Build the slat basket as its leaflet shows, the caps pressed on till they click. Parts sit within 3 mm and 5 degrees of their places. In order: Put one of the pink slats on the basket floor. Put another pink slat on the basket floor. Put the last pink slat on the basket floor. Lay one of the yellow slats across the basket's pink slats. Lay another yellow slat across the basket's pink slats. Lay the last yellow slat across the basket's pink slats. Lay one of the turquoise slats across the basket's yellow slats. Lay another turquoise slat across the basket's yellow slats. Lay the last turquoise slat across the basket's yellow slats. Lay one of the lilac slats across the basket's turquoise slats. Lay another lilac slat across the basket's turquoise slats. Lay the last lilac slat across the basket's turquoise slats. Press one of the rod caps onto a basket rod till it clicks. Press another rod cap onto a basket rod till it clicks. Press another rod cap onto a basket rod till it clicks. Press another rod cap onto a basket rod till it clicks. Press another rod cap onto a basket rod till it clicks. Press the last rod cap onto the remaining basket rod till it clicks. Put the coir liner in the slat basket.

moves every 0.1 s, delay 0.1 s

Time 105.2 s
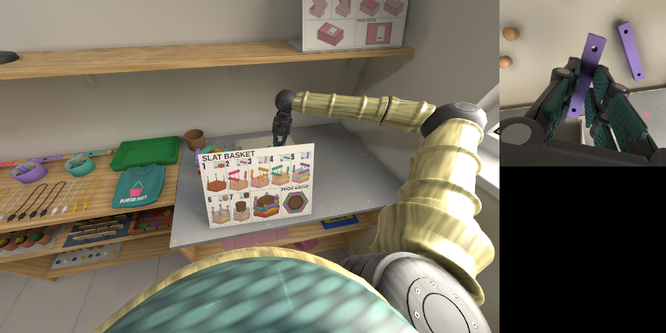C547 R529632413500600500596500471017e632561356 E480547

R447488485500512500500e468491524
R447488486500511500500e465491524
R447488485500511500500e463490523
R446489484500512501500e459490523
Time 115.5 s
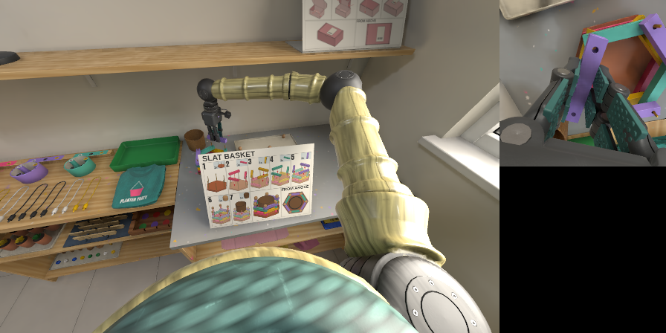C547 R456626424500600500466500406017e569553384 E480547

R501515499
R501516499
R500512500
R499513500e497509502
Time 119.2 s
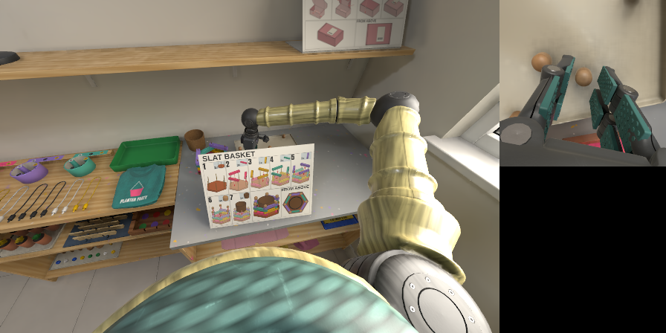C547 R500654413500600500466500406031e609565372 E480547

R500505500
hold
hold
R499499499500500500469
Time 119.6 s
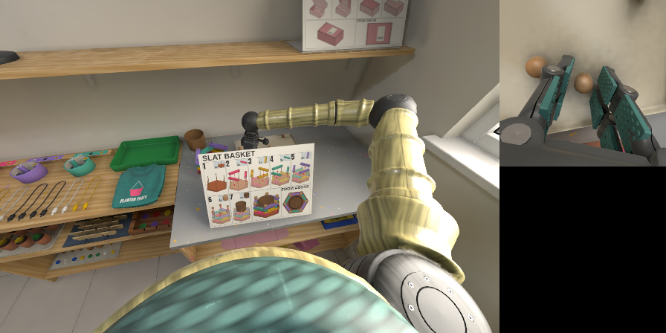C547 R500655413500600500466500406031e609565372 E480547

hold
hold
R500500500
hold
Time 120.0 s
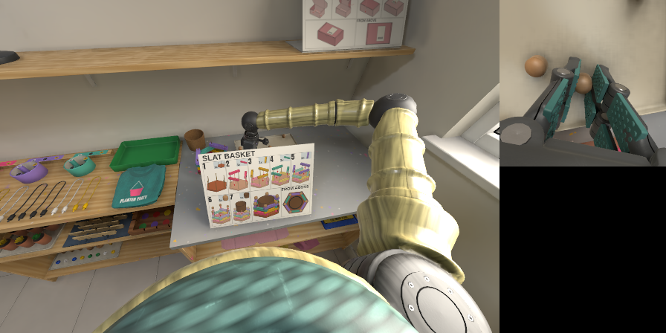C547 R500655413500600500466500406017e609565372 E480547

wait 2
R498484499
R496468499e500488499
R488455497500501500500e497482500
R480452494e490480503
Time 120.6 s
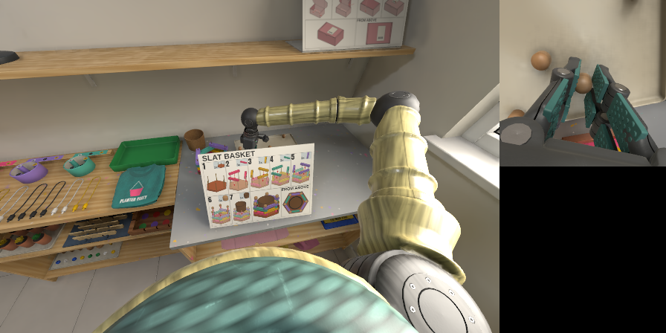C547 R498647413499600500466500406017e609561372 E480547

R471451492500502499500e480479507
R465456491e475480509
R458465489500502500500e469482511
R452475487500502500500e462485513
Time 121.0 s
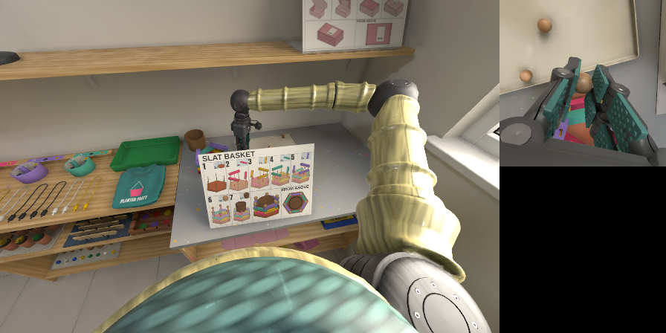C547 R485627409500600501464500407017e598552375 E480547

R448487485500502500500e457490514
R445496485500502500500e453494514
R444501485e451497513
R445501485500502501500e450498511
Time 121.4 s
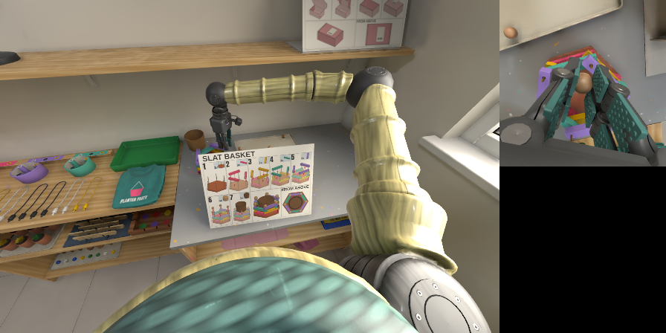C547 R463622403500600500461500408017e578549381 E480547

R446501485500502501500e452497508
R449500486500502501500e453498506
R459500488500502501500e462500504
R471500492e474500502
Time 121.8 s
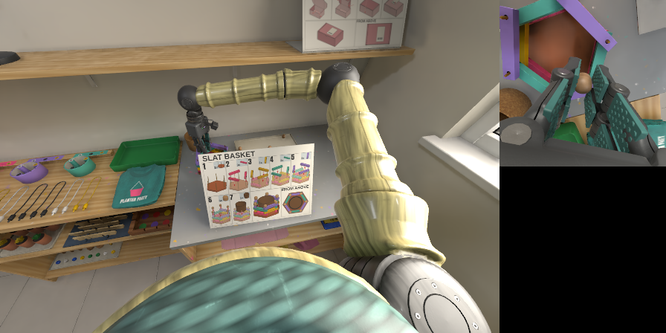C547 R440622397500600500458500409017e558548384 E480547

R486500496501501501500e487501501
hold
R500500500
R500500500
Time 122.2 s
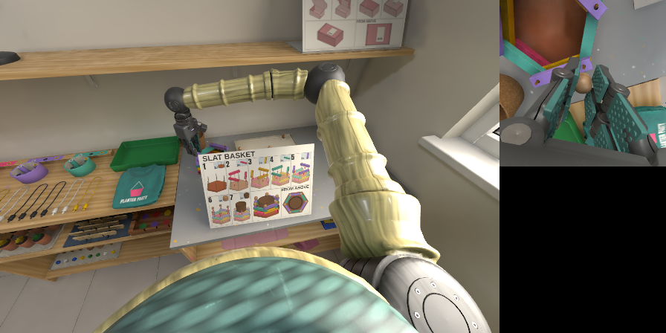C547 R435622395499600501457500410017e555549384 E480547

R500502500
R500510499
R501518498
R501519499
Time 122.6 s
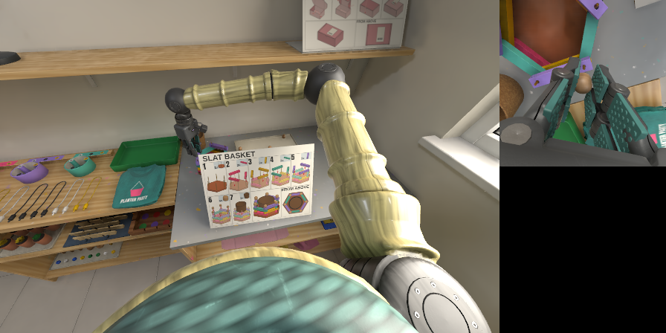C547 R435625395499600500457500410017e554550385 E480547

R500514500e498511502
R499511500e498510502
R500510500
R500510499
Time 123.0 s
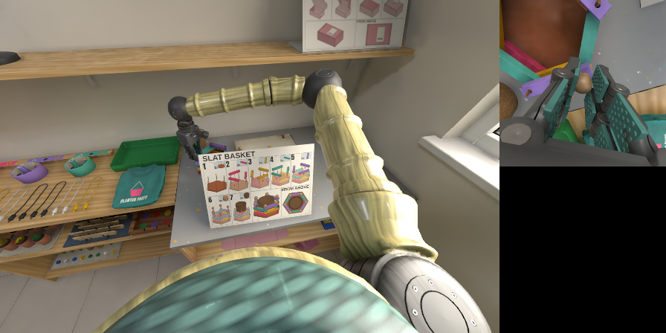C547 R435632395499600500457500410017e554554385 E480547

R500511499500500500500
R500512500
R500510500
R500510500
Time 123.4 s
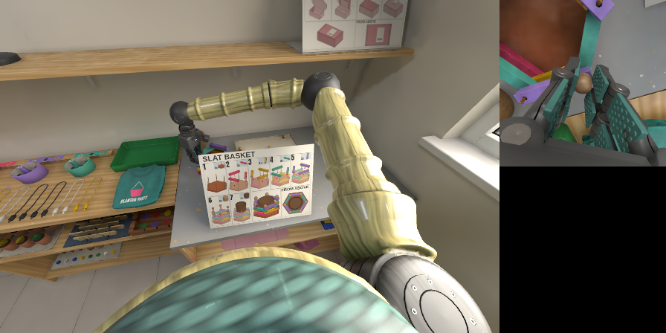C547 R435635395499600501457500410017e553554386 E480547

hold
hold
R500504500
R500498500e500501500
R499497500
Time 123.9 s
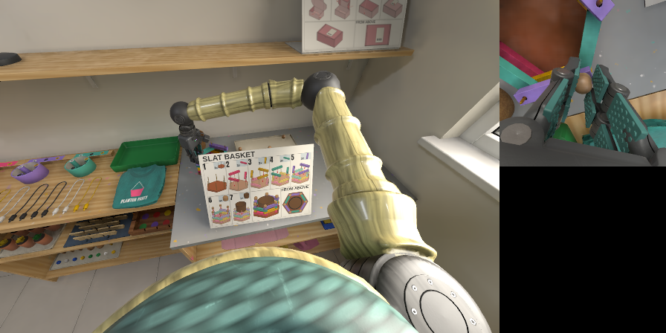C547 R435635395499600500457500410017e554554386 E480547

hold
hold
hold
R500497500500500500511
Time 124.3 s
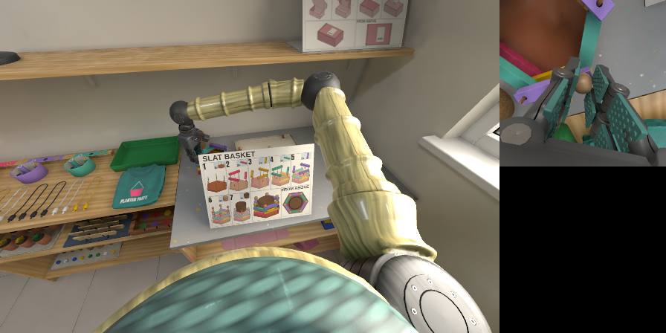C547 R435635395499600500457500410017e554554385 E480547

hold
hold
hold
R503492501500500499503
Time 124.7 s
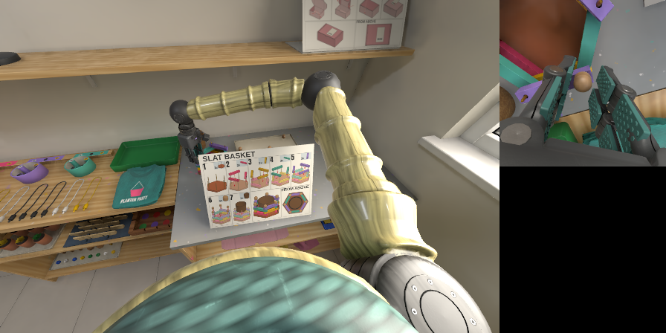C547 R435634395499600500457500410028e554554385 E480547

R507477502e507490498
R519472507500500500500e520490497
R537483515e536495496
R549494522e546497494
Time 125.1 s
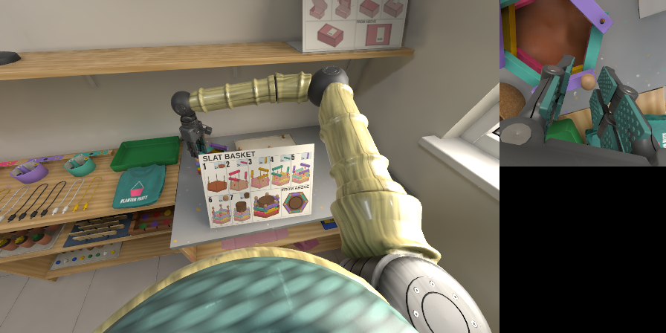C547 R444625399499600501457500410031e563550384 E480547

R553500523e547502493
R552501522e548503491
R552502521e545504490
R551502521e542505489
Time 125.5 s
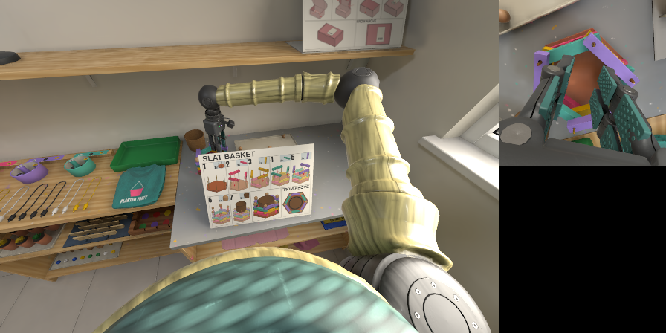C547 R466625408499600500457500410031e583551380 E480547

R552504522e540506488
R550510522e539508487
R547519520e534510488
R544527518e530513489
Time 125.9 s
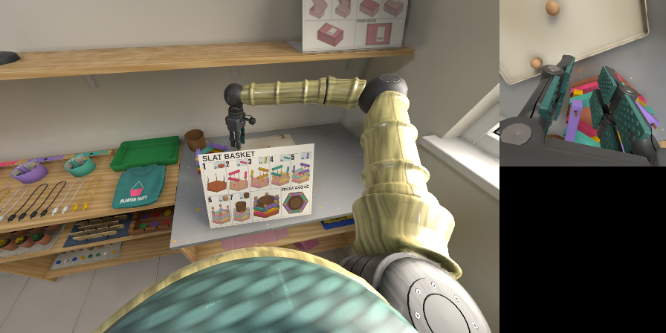C547 R488630418499600500457500410031e600555375 E480547

R541530517e527517490
R535527515
R526521511
R516513506
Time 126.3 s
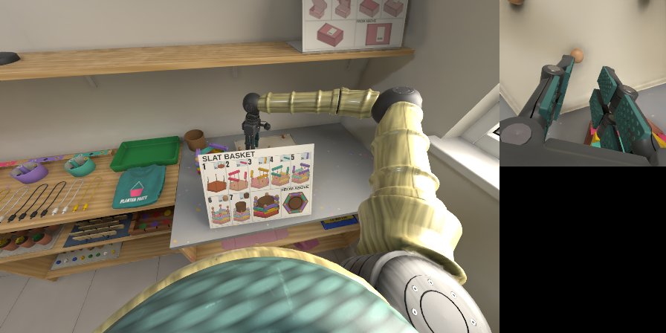C547 R503642424499600500457500410031e609561371 E480547

R507505502
hold
hold
hold
hold
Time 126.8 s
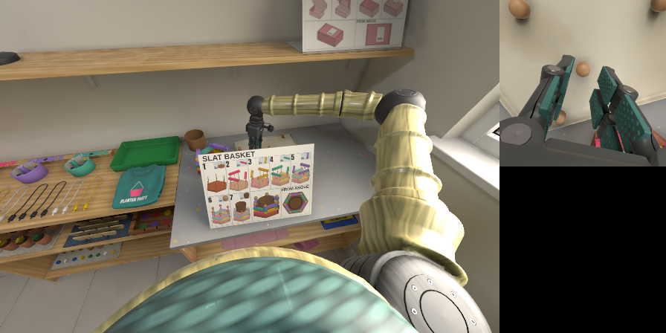C547 R505643425499600500457500410031e611561371 E480547

hold
R498499500
hold
hold
R500500499
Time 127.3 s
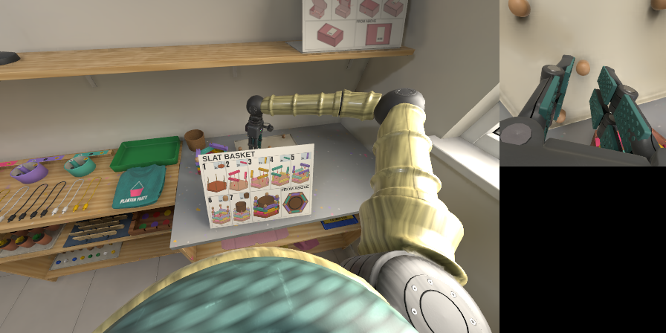C547 R505643425500600500457500410031e610561371 E480547

hold
R500507500
R499519500e498510502
R499527499e497514503
R500528499
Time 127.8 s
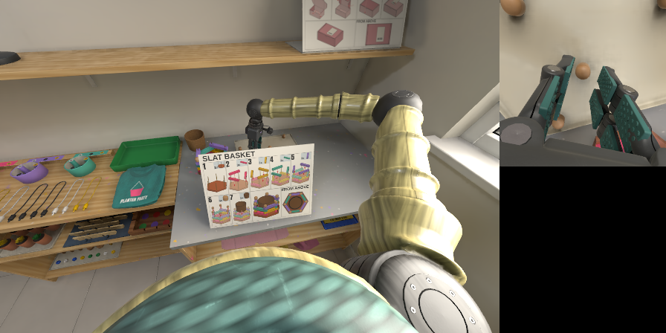C547 R505650425500600500457500410031e610564372 E480547

R500519500500500500500
R500510499
hold
hold
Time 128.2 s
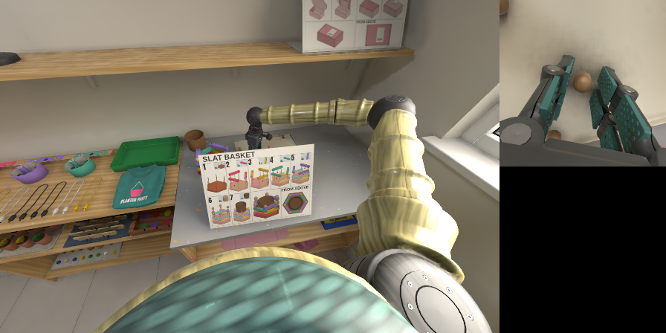C547 R505656425500600500457500410031e609567372 E480547

R500500500500500500469
hold
hold
hold
hold
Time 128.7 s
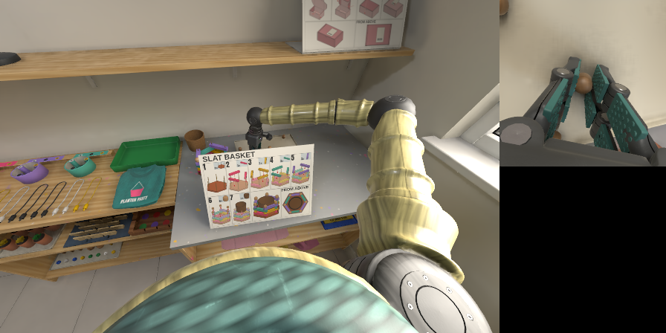C547 R505656425500600500457500410017e609567372 E480547

hold
R498485499
R496471497e502489498
R489460492e499486499
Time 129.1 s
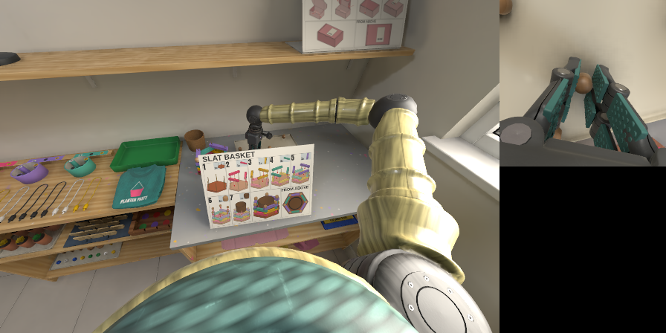C547 R504650424499600500457500410017e609564372 E480547

R481458486e495485501
R472459481
R468464478
R465468475e480484507
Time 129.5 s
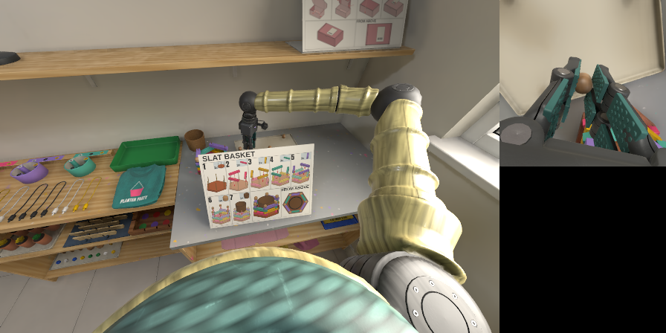C547 R494633417500600500457500410017e605556373 E480547

R464470474e480486507
R462478473e474488509
R459485471e471490510
R457494469e467494511
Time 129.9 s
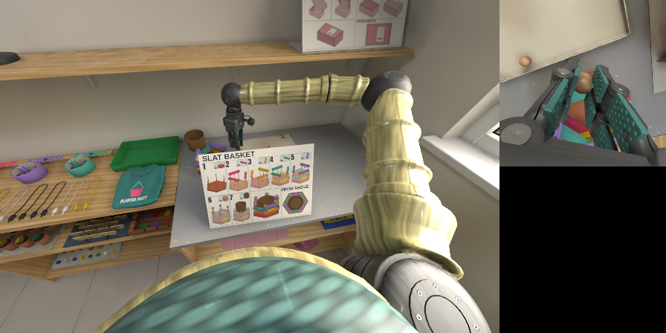C547 R477623405500600500457500410017e594551377 E480547

R457498469e467493510
R458501470e464496510
R461501473e468496508
R469501478e473498506
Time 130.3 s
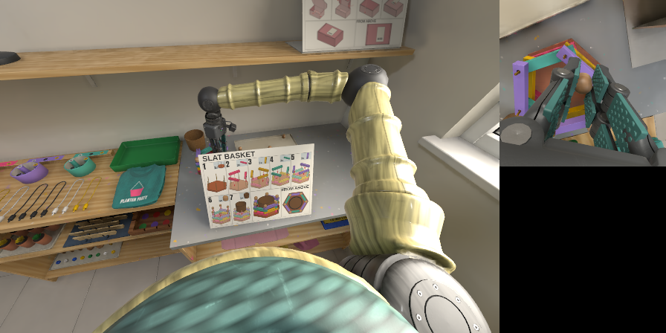C547 R460622392500600500457500410017e579548381 E480547

R478500484e481499504
R489500491500500501500
hold
R500500500
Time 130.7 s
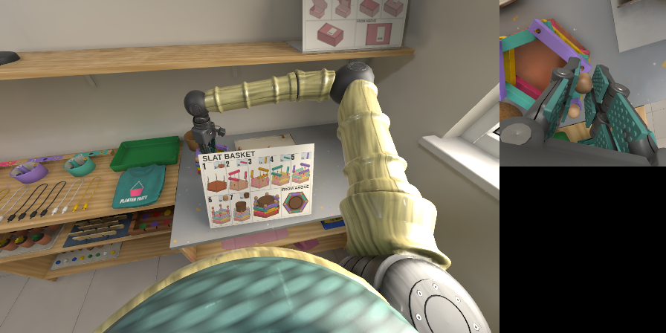C547 R454622388499600500457500410017e574548382 E480547

hold
hold
hold
hold
hold
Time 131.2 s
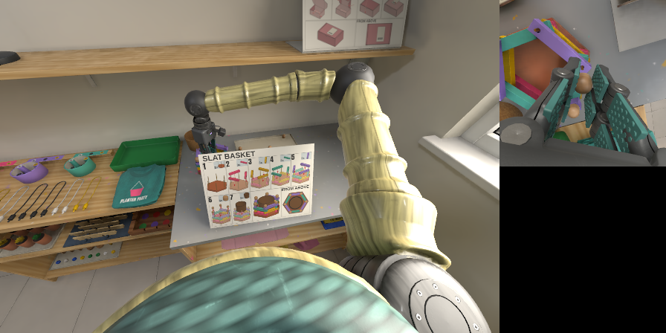C547 R454623388499600500457500410017e574548382 E480547

R500500500
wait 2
R500510500
R500519500
R500520500
R499514500e499508502
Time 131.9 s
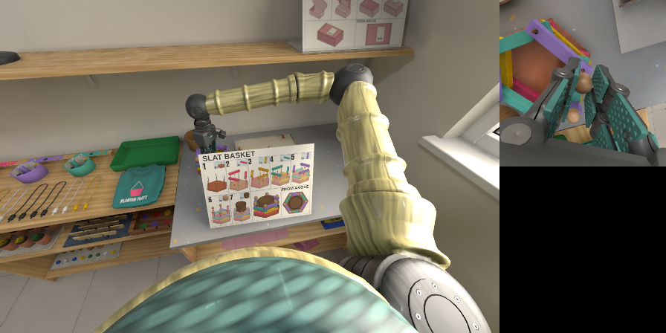C547 R454628388499600500457500410017e573550382 E480547

R499510499e498509502
R500510499
R500511499
R500510500
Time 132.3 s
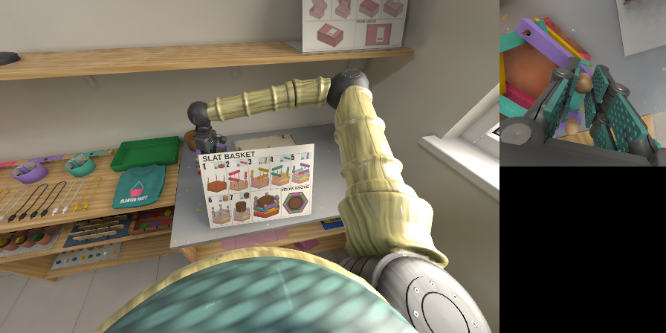C547 R454633388499600500457500410017e573553383 E480547

R500510500
R500510500
R500510500
hold
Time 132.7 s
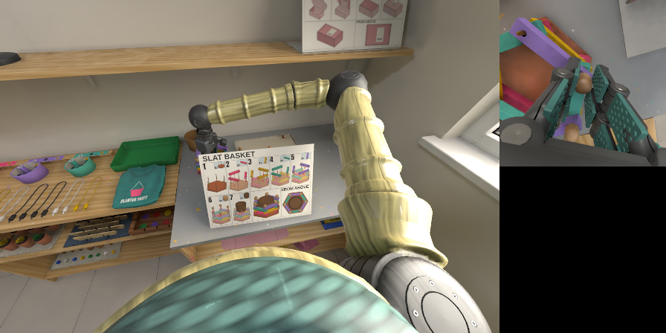C547 R454635389499600501457500410017e572553384 E480547

hold
R500504500
R500498500e501501500
R500497500
hold
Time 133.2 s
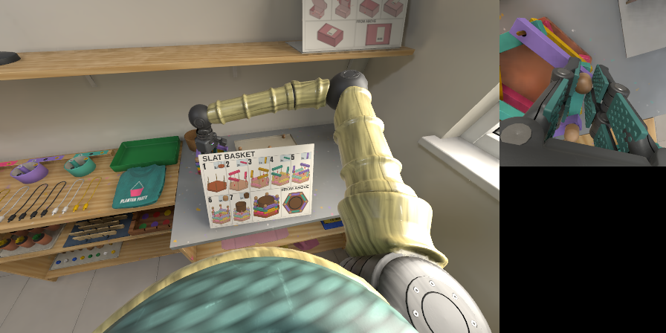C547 R454635388499600500457500410017e573554383 E480547

hold
hold
R499497499500500500511
hold
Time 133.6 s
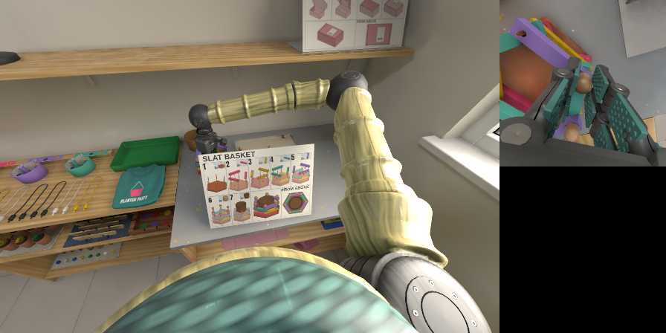C547 R454634388499600500457500410024e573553383 E480547

hold
R500501500
R503492502500500500503
R506477504e507491497
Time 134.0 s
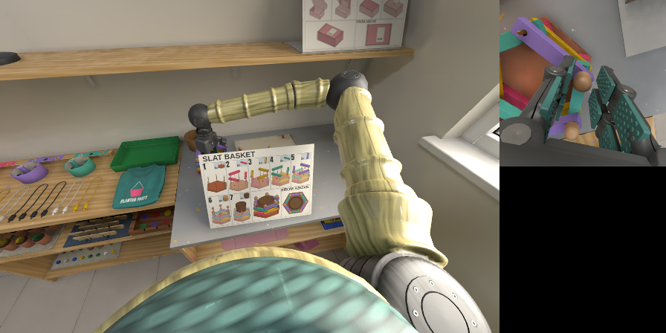C547 R454633388499600500457500410031e573553383 E480547

R517472511e518490494
R532483522e529496492
R543495531e538502490
R547500534e539504489
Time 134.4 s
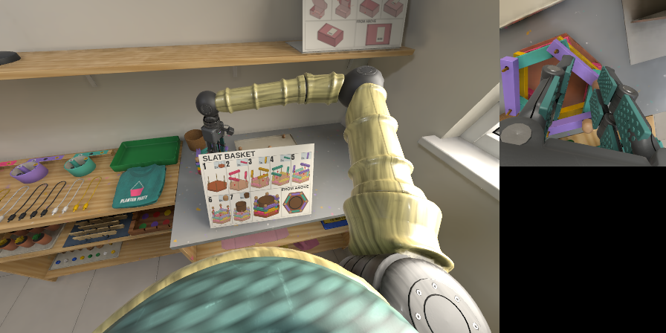C547 R466625397499600500457500410031e585550380 E480547

R547502533e539506488
R545503532e533507489
R544508531e531509489
R545513532e528508489
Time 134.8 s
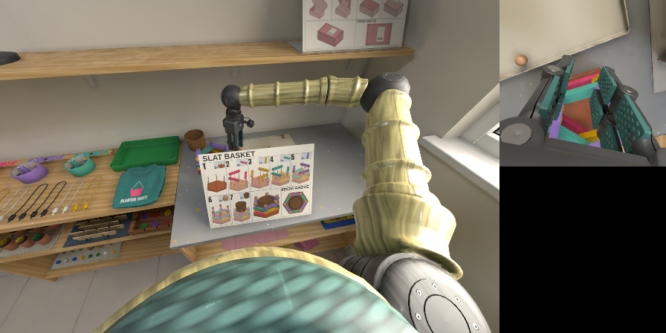C547 R486627411499600500457499410031e601553375 E480547

R545516532e527511489
R543516531e523511490
R543517531e522511490
R543517530e521512490
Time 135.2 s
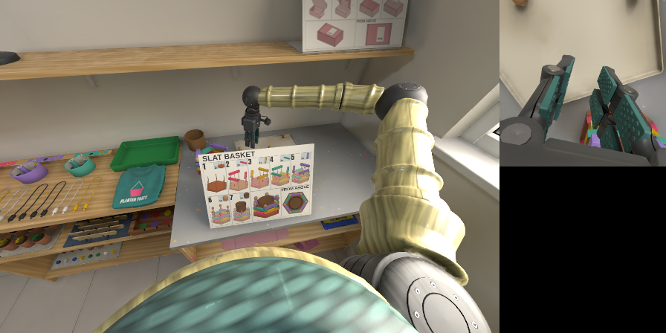C547 R505634425499600500457499410031e612558370 E480547

R543517530e518511491
R542517530e515509492
R536514525e511507494
R527511519e509506495
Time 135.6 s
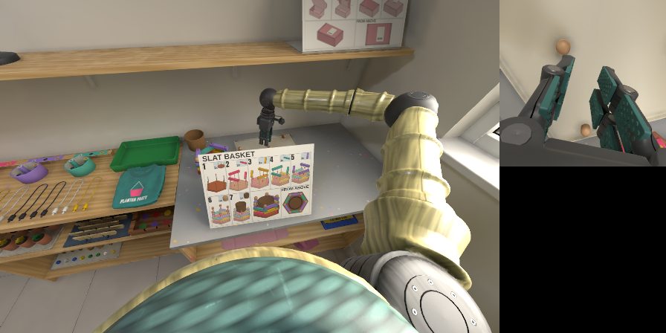C547 R523641438499600500457499410031e618562366 E480547

R516506512501500499500
R506502505
hold
hold
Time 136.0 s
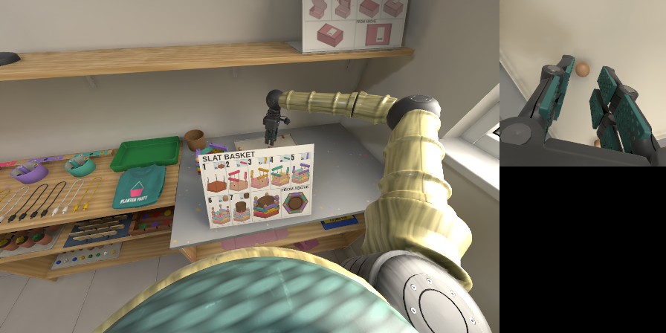C547 R527643441500600500457500410031e619563366 E480547

R500499499
hold
R499506500
R499518500
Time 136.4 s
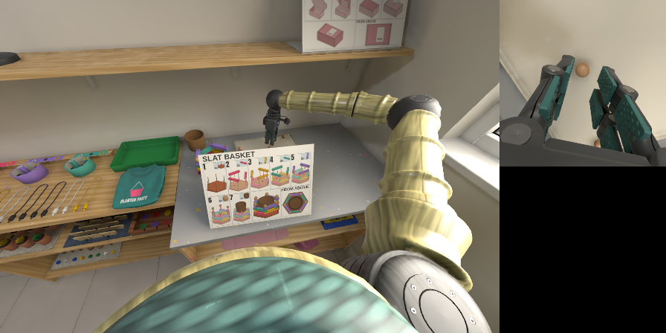C547 R527644441500600500457500410031e619564366 E480547

R499527500
R499528500e498512502
R499520499
R499509499
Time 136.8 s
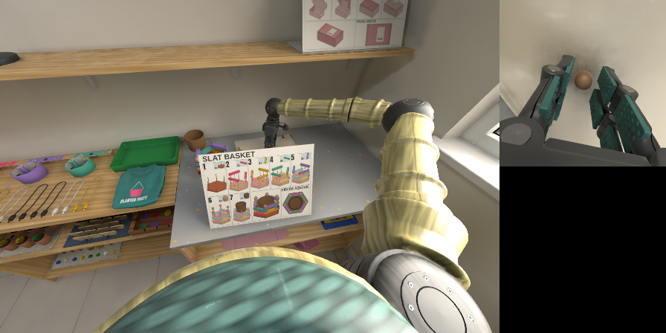C547 R527655441500600500457500410031e618568367 E480547

hold
hold
R500500499500500500469
hold
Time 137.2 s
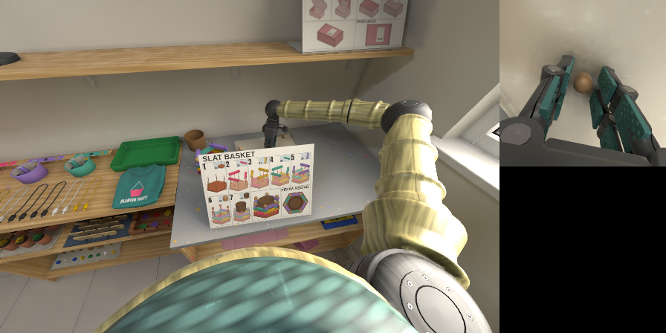C547 R527656441500600500457500410031e618568367 E480547

hold
R499499500
hold
hold
hold
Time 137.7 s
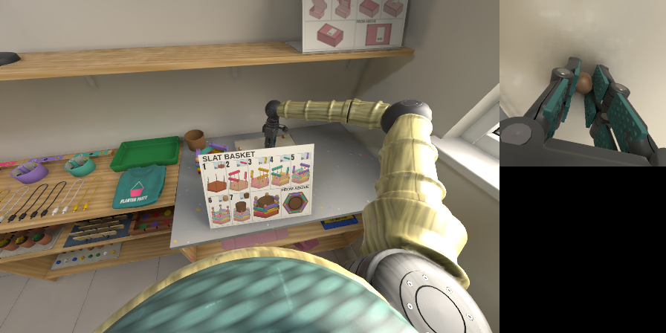C547 R527656441500600500457500410017e618568367 E480547

R498485498
R494470496
R483462489e498486500
R472464481e493487503
